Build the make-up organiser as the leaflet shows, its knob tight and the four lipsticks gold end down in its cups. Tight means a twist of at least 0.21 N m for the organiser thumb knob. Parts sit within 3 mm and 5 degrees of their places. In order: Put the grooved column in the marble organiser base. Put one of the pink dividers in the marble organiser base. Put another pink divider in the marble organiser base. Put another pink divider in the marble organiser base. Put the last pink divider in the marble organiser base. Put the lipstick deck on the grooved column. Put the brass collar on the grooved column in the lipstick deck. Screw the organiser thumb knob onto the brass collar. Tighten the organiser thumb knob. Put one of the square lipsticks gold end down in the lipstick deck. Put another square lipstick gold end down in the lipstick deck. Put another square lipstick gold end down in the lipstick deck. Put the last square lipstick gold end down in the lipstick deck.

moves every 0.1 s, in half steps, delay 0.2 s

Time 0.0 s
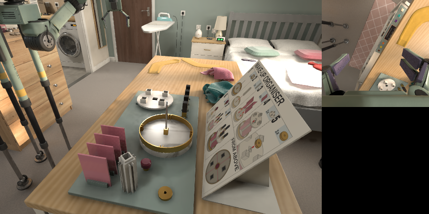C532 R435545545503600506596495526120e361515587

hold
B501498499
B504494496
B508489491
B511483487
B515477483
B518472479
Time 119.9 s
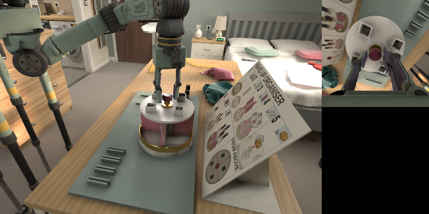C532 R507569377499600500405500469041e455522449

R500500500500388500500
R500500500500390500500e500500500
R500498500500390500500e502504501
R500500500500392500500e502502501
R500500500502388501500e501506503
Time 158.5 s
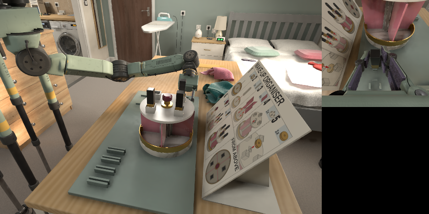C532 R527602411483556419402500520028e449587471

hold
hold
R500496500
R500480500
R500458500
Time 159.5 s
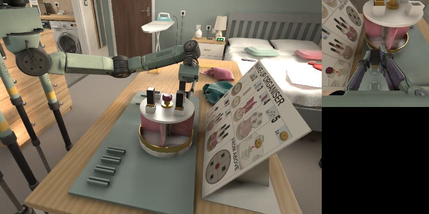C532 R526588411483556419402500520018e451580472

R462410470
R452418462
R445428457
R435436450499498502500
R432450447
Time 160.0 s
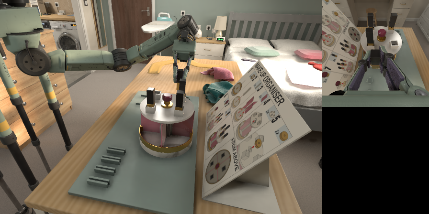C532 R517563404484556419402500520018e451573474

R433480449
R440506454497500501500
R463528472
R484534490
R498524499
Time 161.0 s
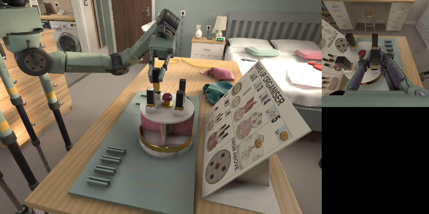C532 R498559389484556419402499519018e447580478

R502506501
R502510501
R502510501
R500510500
R500512500
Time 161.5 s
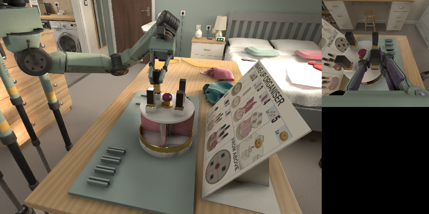C532 R498560389485556419402500518018e447580478

R500512500
R500512500
R500510500
R500510500
R500512500
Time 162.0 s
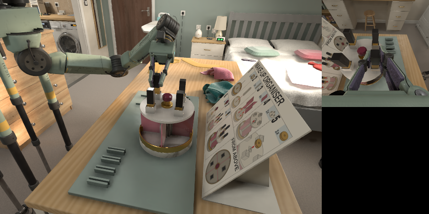C532 R498563389485556419402500518018e446583478

R500512500
R500512500
R500510500
hold
hold
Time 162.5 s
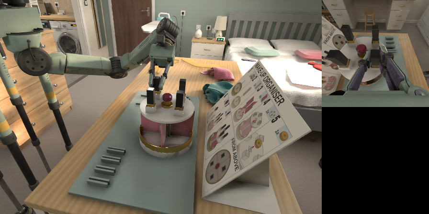C532 R498566389485556419402500518018e446585478

R500504500500500500511
hold
hold
hold
hold
hold
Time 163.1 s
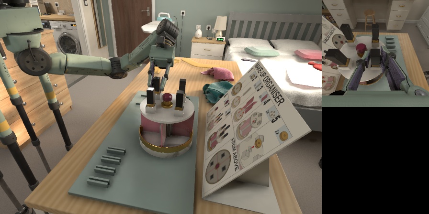C532 R498567389485556418402500518029e445585478

R500492500
R500472500
R500450500
R500430500
R501416509500500500540
R507412530
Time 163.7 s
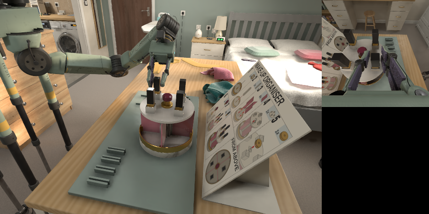C532 R498561389485556419402500518029e447581478

R511422555
R515438573
R513454577
R512468563
R507480541
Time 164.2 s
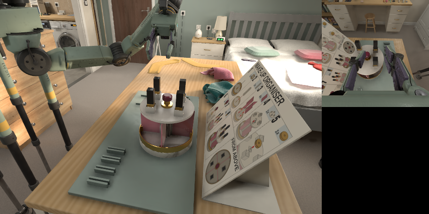C532 R500541399485556419402500518054e449566479

R504490520
hold
hold
hold
hold
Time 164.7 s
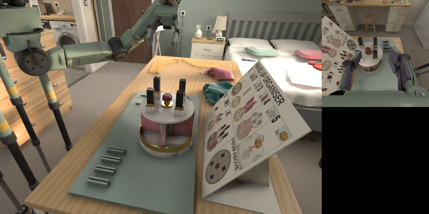C532 R502535410485556418402500519069e448562481

hold
hold
hold
hold
hold
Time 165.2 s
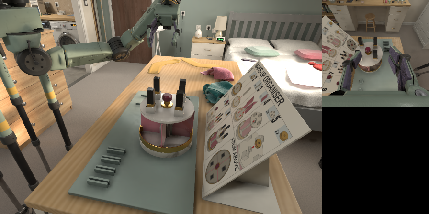C532 R502535409485556419402500518069e448562481

hold
hold
hold
hold
hold
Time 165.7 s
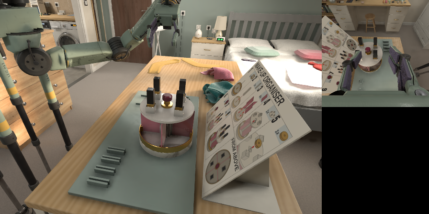C532 R502535409485556419402500518069e448562481

done
